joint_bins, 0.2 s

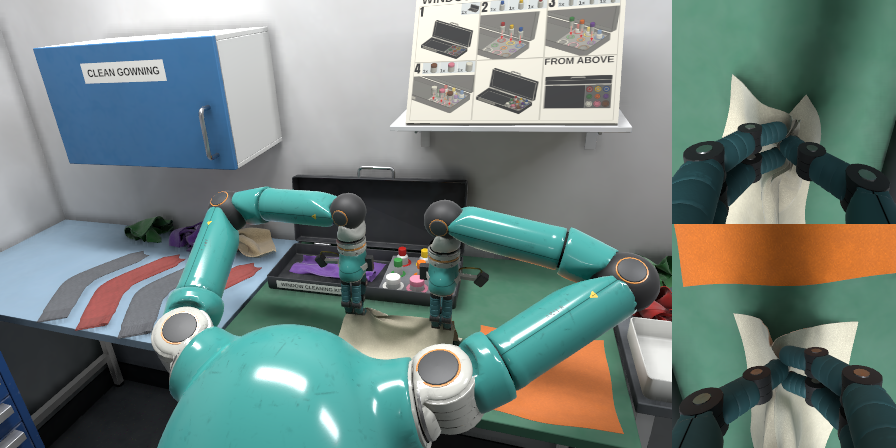R joints 138 87 -67 134 120 -97 -98, 365 -194 88, 6 0 -100, -100 1 -6, 0, tips 0 -5 143, 12 5 145, -12 5 145. L joints 144 47 -71 114 -66 94 101, 378 -9 86, 5 -1 -100, 100 0 5, 0, tips 0 6 143, 12 -6 145, -12 -6 145. Torso joints 266. Base. Camera -465 -302 698, 85 33 -42, 33 -94 -8

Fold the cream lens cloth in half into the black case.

131 126 130 123 131 123 127 0 128 128 128 128 128 128 128 128 128 132 127 130 125 131 132 127 1 128 128 128 128 128 128 128 128 128 128 128 128 128
